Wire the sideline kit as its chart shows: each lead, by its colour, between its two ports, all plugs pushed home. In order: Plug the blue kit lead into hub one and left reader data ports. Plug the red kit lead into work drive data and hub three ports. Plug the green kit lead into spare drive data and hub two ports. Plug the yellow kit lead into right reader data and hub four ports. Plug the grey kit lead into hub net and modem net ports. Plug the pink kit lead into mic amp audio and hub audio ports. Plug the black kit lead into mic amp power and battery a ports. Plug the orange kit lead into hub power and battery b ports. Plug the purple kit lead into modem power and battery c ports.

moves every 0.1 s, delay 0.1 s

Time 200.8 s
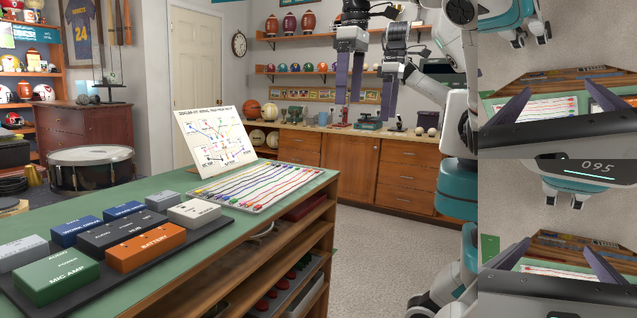C513 R625530514500600500445500416128e661490574 L573514459500600500445500416128e600466392

hold
Re507492500
Re517479498
Re523471495
Re525470492
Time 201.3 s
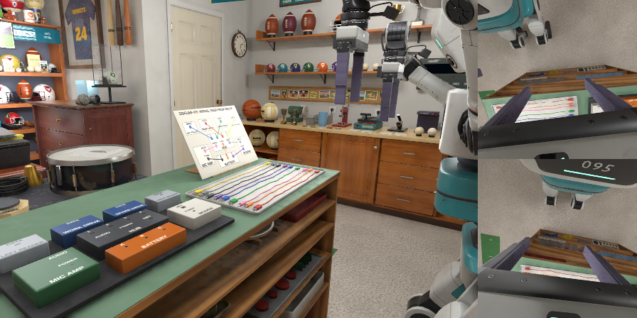C513 R625530514500600500445500416128e667482573 L573514459500600500445500416128e600466392

Re524471489
Re524472487
Re523473484
Re522475481
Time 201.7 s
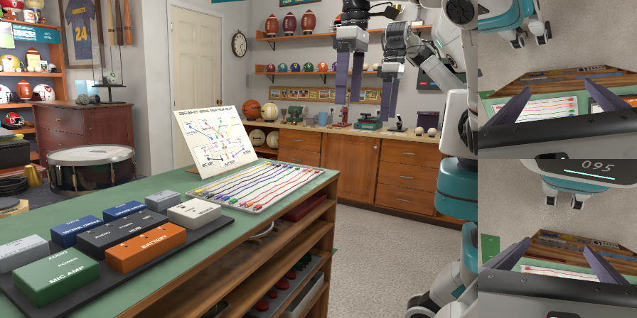C513 R625530514500600500445500416128e675473569 L573514459500600500445500416128e600466392

Re521476479
Re520477477
R500500502500500500460e518480478 L498501500500501501460
R497503518502500503460e513496499 L486506502504505508460e492510490
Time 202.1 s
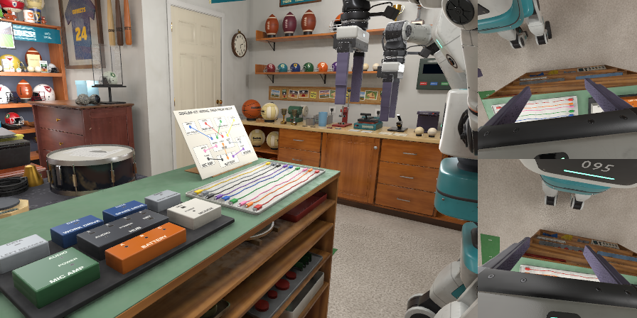C513 R625530514500600500445500416128e684463560 L573514459500600500445500416128e600466392

R494506537505499506460e507515527 L470511506508510516460e488520479
R490509552507498509460e510524538 L455514510512516524500
R488511560510495512460 L447515513513520529460
R483512562513489515460 L446512515513523532460
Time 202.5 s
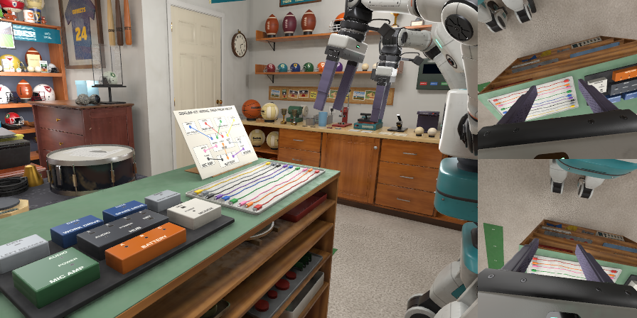C513 R621533534487599509449501414088e692468571 L555520462469593518429490430079e596476380

R476513562517482518460 L448508519513525534460
R466512554520476520460e524521523 L453505523513526535461
R459508541522472521460e518520519 L461503524512525534500
R457503529523470519469e512520517 L469501522512523532500
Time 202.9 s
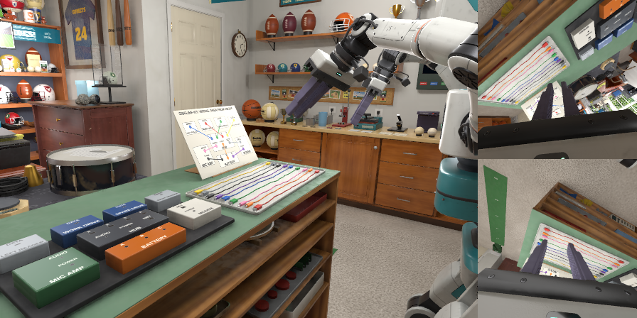C513 R609538555458588522473511404048e700476580 L537522470443568546419465452019e593491370

R457501522523470518500e509522516 L476499521511521532500
R458500517523471517500e507523515 L482499519511520533500
R460498513522472516500e506524515 L488498517511519533500
R468497508520476514500e505521513 L494499512509514528500
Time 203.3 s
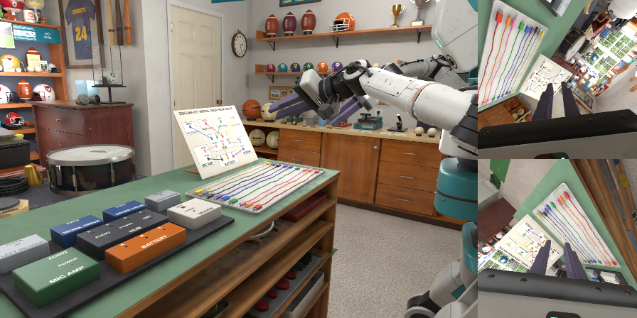C513 R591539564427565522508540409020e703485587 L527522479438530573432434469019e591515361

R477497505516480511500 L498500509506510522500
R481498504514483509500 L500499507505508518500
R483498503513485508500 L500500505505507516500
R488498502511488507500 L500501504504505514500
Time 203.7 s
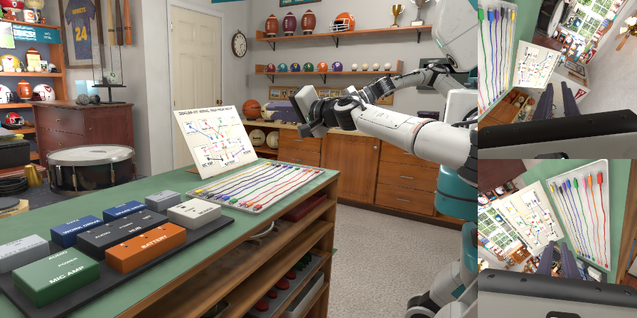C513 R580538566412547511526565428016e705494592 L526521483445501584454416471019e594527358

R492498501508490505500e503508503 L502501503502504512500e499510501
R493499501507491504500e502506502 L503501503502504512500
R492498500508492505500e500506502 L503501504502504512500
R492499501508492505500e501507503 L502503505502504511500
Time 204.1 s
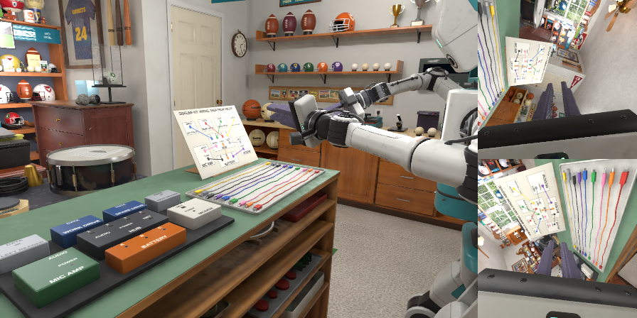C513 R577537567409540504530574439016e706497593 L527521484451490587466410471019e594532358

R493499501508491504500e502507503 L503502505502504512500
R492498501514485506500e503508503 L507503510501507521500
R490497502522478509500e503506502 L512506518500512533500
R492499502526474510500e501497499 L516510523497515539500
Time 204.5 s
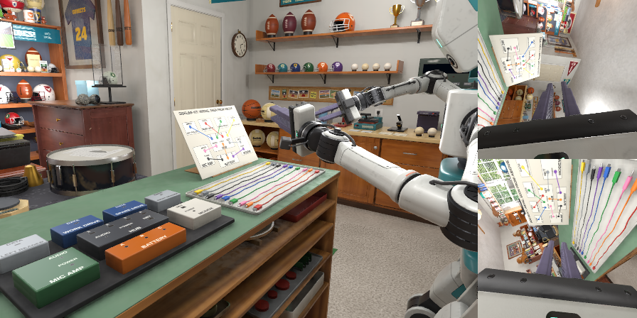C513 R572536567405531490532588466016e707500594 L530523489468475592495404473019e593558367

R497500502528473509500e497492497 L518512524493515539500
R503502501529473506500e493487495 L517513521489515537500
R506500503530473505500e491489496 L515516518487515535500
R509504503531472501500e490491496 L513519515484517535500
